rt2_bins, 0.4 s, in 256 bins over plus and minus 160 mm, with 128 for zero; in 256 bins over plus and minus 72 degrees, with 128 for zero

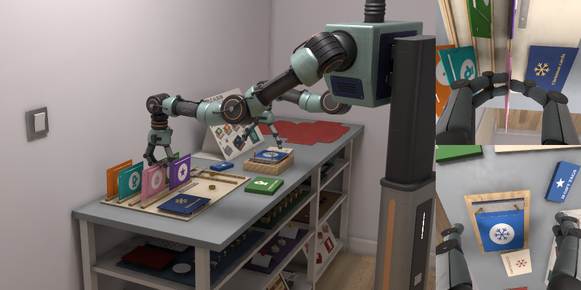R 615 -112 120, 6 3 -100, 96 28 7, 126, tips 0 -84 140, 12 83 141, -12 83 141. L 626 431 129, 4 1 -100, -95 -30 -4, 0, tips 0 10 129, 12 -7 130, -12 -7 130. Base. Camera -898 1633 741, 69 -68 -26, -70 -71 0

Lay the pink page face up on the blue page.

0 124 140 137 141 124 151 0 128 128 128 128 128 128 128 128 128 125 124 198 130 120 129 255 128 128 128 128 128 128 128 128 128 128 128 128
